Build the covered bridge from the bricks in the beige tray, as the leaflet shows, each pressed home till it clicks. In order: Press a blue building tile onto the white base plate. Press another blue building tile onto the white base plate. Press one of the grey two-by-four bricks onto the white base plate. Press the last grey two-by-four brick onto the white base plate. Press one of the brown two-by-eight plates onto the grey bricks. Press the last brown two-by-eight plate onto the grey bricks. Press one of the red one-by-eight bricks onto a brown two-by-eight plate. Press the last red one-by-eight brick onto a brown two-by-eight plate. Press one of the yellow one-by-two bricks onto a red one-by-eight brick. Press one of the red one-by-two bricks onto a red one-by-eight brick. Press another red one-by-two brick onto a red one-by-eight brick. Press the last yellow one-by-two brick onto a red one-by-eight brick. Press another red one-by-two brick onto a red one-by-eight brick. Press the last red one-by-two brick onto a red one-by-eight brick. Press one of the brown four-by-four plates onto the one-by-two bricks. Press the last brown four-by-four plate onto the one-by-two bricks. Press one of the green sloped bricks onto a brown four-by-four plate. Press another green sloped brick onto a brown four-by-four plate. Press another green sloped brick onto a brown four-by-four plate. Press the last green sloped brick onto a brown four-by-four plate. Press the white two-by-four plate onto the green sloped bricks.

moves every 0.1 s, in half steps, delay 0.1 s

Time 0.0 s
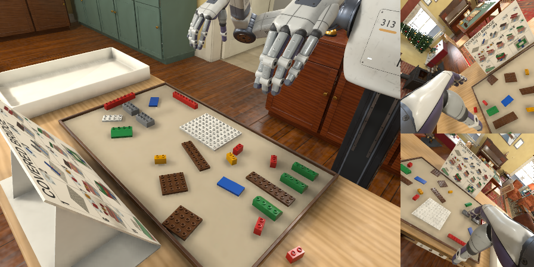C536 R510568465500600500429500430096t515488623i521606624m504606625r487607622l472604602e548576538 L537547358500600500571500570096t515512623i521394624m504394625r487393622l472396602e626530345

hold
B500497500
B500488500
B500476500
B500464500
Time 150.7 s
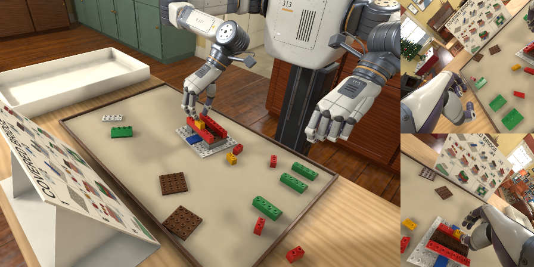C536 R502603415499600500415499447017t515530624i524563625m507563625r490541566l478539559e478552498 L567585363500600500583500556028t518481616i516421620m506456589r490460566l478461559e669551382

Lt500529508i506474505m501441537
Lt498519501i506487500m502456519
Lt498509498i504496499m502474501
Lt498504499m500489499
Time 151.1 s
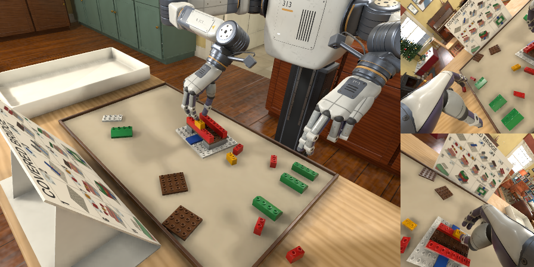C536 R502603415499600500415499447017t515530624i524563625m507563625r490540566l479539560e478552498 L567585363500600500583500556096t517510624i523396625m506401626r490460566l478461559e669551382

hold
Lt499500500i500499500m500501500
R494494508 L495508507500502500500t499484501i500509500m500512500
R483482520 L491518519500508500500
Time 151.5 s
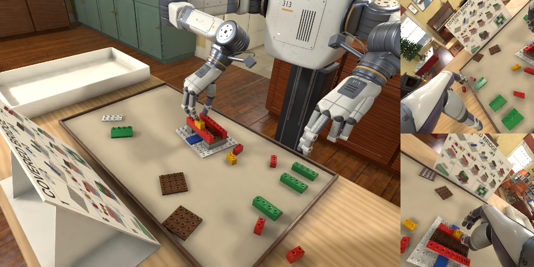C536 R502603415499600500415499447017t515530624i524563625m507563625r490540566l479539560e478552498 L567586363500600500583500556093t515508624i523400626m506399625r490460566l478461559e669551382

R470466538e480476540 L484534536500520500500t500487500i500510499m500512500
R459454553e471468561 L476546548500536500500t500489500i500509499m500512500
R451450568e468472580 L473558559501548499500t500486500i500511500m500512500
R442454579e470476592 L470562565500556500500t500486500i500513500m500512500
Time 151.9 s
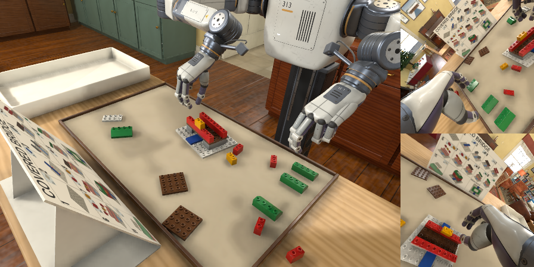C536 R495595424499600499415499447017t515530624i524563625m507563625r490540566l479539560e473547510 L563594372500600500593500537059t515489624i523415625m506416625r490460566l478461559e668554381

R438466586e472484603 L468566566500558500500t500489500i500512500m500512500
R435472589e479486608 L467568568500560500500t500491500i500512500m500512500
R433478590e486490613 L470564562501556501500t500499500i500501500m500501500
R432486591 L474562555501552501500t501489498i500506499m500505498r500500498l500500499
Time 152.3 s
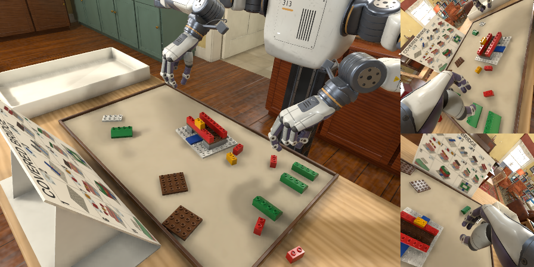C536 R482589442499600499415499447017t515530624i524563625m507563625r490540566l479539560e468544531 L557607385500600500600500498034t515477624i523428625m506428625r490460566l478461559e663559380

R432486591501500499500 L481552539500540500500t500497500i500504500m500504500r499500500l501500500
R434488591 L489544521500528500500m500504500r500500501
R434488591 L497530508500516500500t500499500i500501500r500500501l500500501
R434488591e523500609 L501516501t501486497i500506499m500506498r500499498l500500498
